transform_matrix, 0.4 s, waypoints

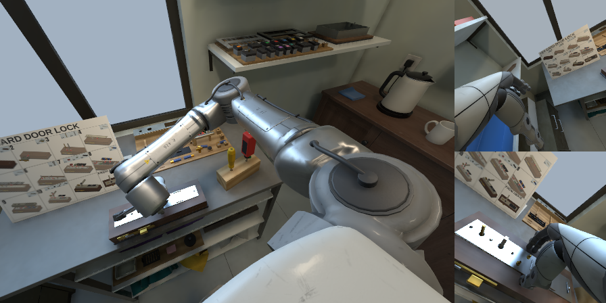R 519 -57 73, 2 0 -100, 96 -27 2, 59, tips 12 11 134, 26 87 136, 7 86 135, -11 44 66. L 405 514 466, 0 0 -100, -100 0 0, 104, tips 9 10 133, 25 -112 135, 7 -113 135, -11 -113 131. Base. Head -39 46. Camera 117 -48 661, 54 -44 -72, -63 -78 0
right matrix: 0.269 0.963 0.023 0.519 0.963 -0.269 -0.003 -0.057 0.004 0.023 -1.000 0.073; gripper: 0.059; thumb: 0.012 0.011 0.134; index: 0.026 0.087 0.136; middle: 0.007 0.086 0.135; ring: -0.011 0.044 0.066
left matrix: 0.000 -1.000 -0.002 0.405 -1.000 0.000 -0.002 0.514 0.002 0.002 -1.000 0.466; gripper: 0.104; thumb: 0.009 0.010 0.133; index: 0.025 -0.112 0.135; middle: 0.007 -0.113 0.135; ring: -0.011 -0.113 0.131
base: 0.000 0.000 0.000
head: -0.678 0.800

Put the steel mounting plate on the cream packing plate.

right matrix: 0.269 0.963 0.025 0.519 0.963 -0.269 -0.004 -0.056 0.003 0.025 -1.000 0.092; gripper: 0.058; thumb: 0.012 0.013 0.134; ring: -0.011 0.043 0.071
left matrix: 0.000 -1.000 -0.003 0.405 -1.000 0.000 -0.002 0.514 0.002 0.003 -1.000 0.466
